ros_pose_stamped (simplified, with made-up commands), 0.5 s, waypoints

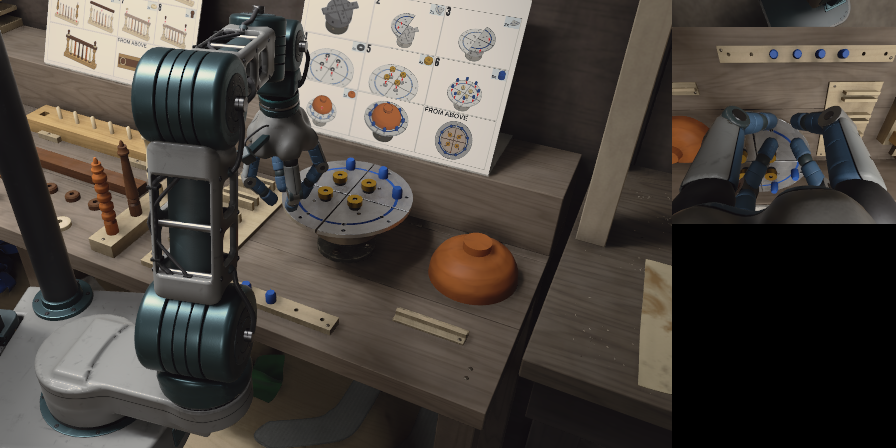R 271 332 165, 1 7 -100, -38 92 6, 32, tips 0 -25 157, 25 0 157, 0 26 158, -25 0 157. Base. Camera 424 -576 786, -6 80 -60, 100 8 0
pose: {position: {x: 0.2713, y: 0.3324, z: 0.1648}, orientation: {x: -0.193, y: 0.981, z: 0.035, w: 0.014}}
gripper: {position: 0.0322}
thumb: {thumb_x: 0.0000, thumb_y: -0.0254, thumb_z: 0.1572}
index: {index_x: 0.0251, index_y: 0.0000, index_z: 0.1571}
middle: {middle_x: 0.0000, middle_y: 0.0258, middle_z: 0.1576}
ring: {ring_x: -0.0252, ring_y: 0.0000, ring_z: 0.1574}
base: {forward: 0.0000, left: 0.0000, turn_left: 0.000}

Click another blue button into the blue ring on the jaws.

pose: {position: {x: 0.2487, y: 0.2403, z: 0.0848}, orientation: {x: -0.195, y: 0.981, z: -0.001, w: -0.002}}
gripper: {position: 0.0324}
thumb: {thumb_x: 0.0000, thumb_y: -0.0253, thumb_z: 0.1572}
index: {index_x: 0.0252, index_y: 0.0000, index_z: 0.1570}
middle: {middle_x: 0.0000, middle_y: 0.0262, middle_z: 0.1569}
ring: {ring_x: -0.0251, ring_y: 0.0000, ring_z: 0.1574}
base: {forward: 0.0003, left: 0.0000, turn_left: -0.001}
